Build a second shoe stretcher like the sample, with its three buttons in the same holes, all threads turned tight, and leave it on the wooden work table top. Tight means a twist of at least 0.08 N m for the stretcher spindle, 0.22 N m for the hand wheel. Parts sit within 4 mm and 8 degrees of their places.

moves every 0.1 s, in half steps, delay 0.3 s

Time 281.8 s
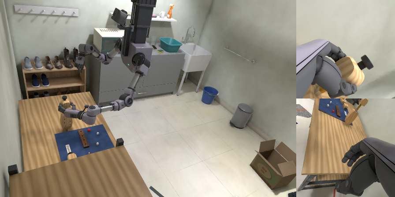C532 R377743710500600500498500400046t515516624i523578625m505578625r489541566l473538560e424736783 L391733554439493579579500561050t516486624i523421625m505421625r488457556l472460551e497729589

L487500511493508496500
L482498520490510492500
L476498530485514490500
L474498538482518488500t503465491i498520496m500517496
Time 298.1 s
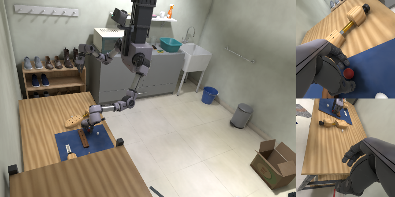C532 R377743710500600500498500400046t515516624i523578625m505578625r489541566l473538560e424736783 L433790556500600500570500429037t515479625i523427626m505427625r489460566l473462559e502737595

Lt500495500i500504500m500505500
Lt500495500m500505500
Lt500495500i500504500m500505500
Lt501500500i500499500m500505500
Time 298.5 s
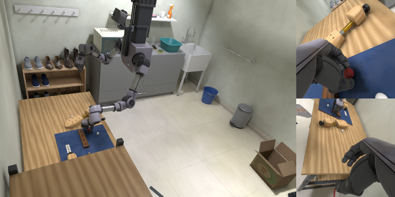C532 R377743710500600500498500400046t515516624i523578625m505578625r489541566l473538560e424736783 L433790556500600500570500429024t515473625i522434625m505433625r489460566l473462559e502737595

Lt500501500m500505500
Lm500505500
Lt500492498i500503499m500501499
Lt501487497i500505499m500501498r500500497l500500498
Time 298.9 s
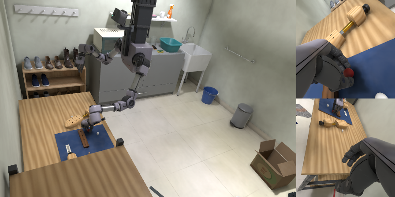C532 R377743710500600500498500400046t515516624i523578625m505578625r489541566l473538560e424736783 L433790556500600500570500429020t515472625i522435625m505438626r489460566l473462559e502737595

Lt501490498m500500499
Lm500503498r500500497l500500497
L500496500t501492498i500505499m500505498r500500497
L500470500t501491498i500506499r500500497l500500498
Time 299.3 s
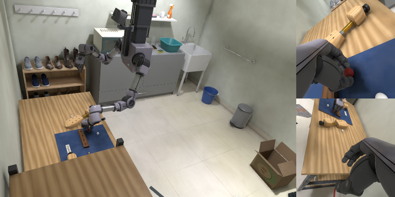C532 R377743710500600500498500400046t515516624i523578625m505578625r489541566l473538560e424736783 L433790556500600500570500429017t515469624i522435625m505438625r489460564l473462558e502737595

L494446503500496500500t501490497r500500497l500500498
L464446519500482500500r500500497l500500498
L434460541503468499500l500499498
L416470556503460499500r500499497l500499498
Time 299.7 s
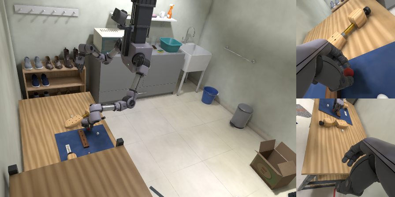C532 R377743710500600500498500400046t515516624i523578625m505578625r489541566l473538560e424736783 L433783557500600499571500429017t515469624i522436625m505438625r489460560l473462555e504736595

L412478556500456500500
L413484554500456500500t501488497i499507498m500506498l500499498
L416490552500460500500t501487497i499508498r500499499
L441512536500472500500t501486496r500498499
